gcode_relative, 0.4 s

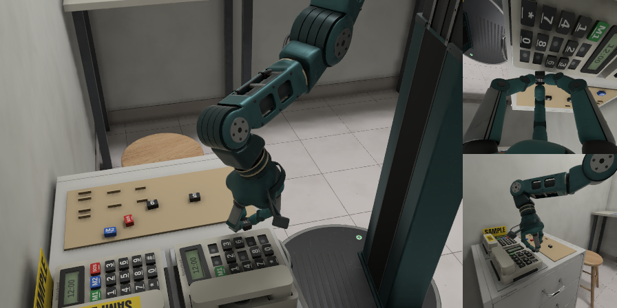R 355 267 82, 14 -24 -96, 98 -11 17, 12, tips 0 -17 152, 15 9 152, -8 5 149. Base. Camera 411 914 696, -4 -81 -58, -100 5 0

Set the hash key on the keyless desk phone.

G91 G1 X-28.9 Y11.1 Z-16.4 A-3.5 B0.4 C-9.8 S0.0
M100 (index) 0.9 0.4 -0.1
M100 (middle) -1.1 0.4 0.9
